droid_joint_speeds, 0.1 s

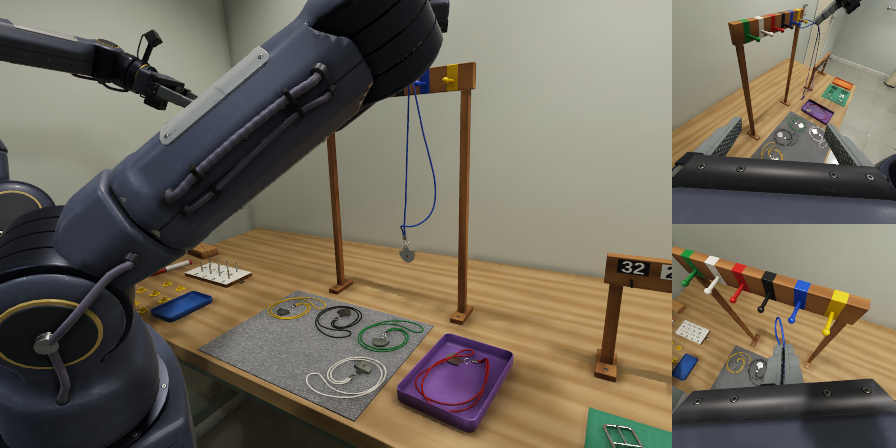R joints 22 46 87 52 116 -83 -8, 635 -158 522, 53 41 -74, 61 -80 0, 2. L joints 3 -12 -12 104 40 62 99, 423 230 488, 57 -67 -47, -75 -66 3, 110. Torso joints 574. Base. Camera 20 -593 444, 66 70 -26, 71 -70 -7

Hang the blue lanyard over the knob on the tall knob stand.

[-0.25, 0.11, -0.12, -0.37, -0.08, -0.05, -0.17, 0.97, 0.00, 0.00, 0.00, 0.00, 0.00, 0.00, 0.00, 0.00, 0.000, 0.000, 0.000, 0.00]
